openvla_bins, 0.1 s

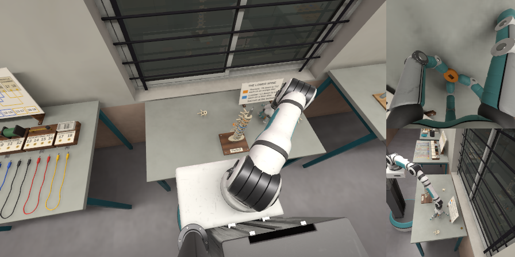R 525 -71 1157, 0 48 88, -95 28 -16, 30, tips 0 -22 131, 109 -35 132, 14 19 132, -14 18 132, -109 -35 132. Base. Camera 981, 0 -48 -88

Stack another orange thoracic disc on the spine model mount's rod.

128 128 128 128 128 128 46 128 128 128 127 128 129 128 128 128 128 128 128 129 128 129 128 128 128
